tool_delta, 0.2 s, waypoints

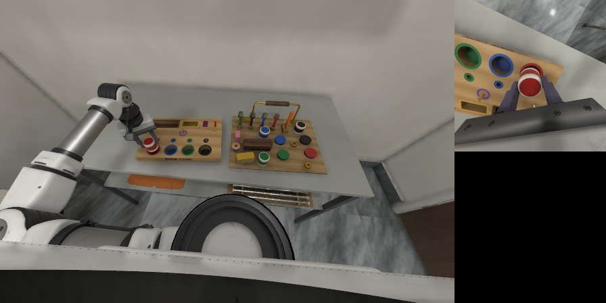R -324 499 383, 0 100 1, -87 1 -49, 45. Base. Head 4 56. Camera 591, 0 83 56, 100 0 0

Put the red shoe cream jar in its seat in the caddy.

R500501505499500500496 B500500500
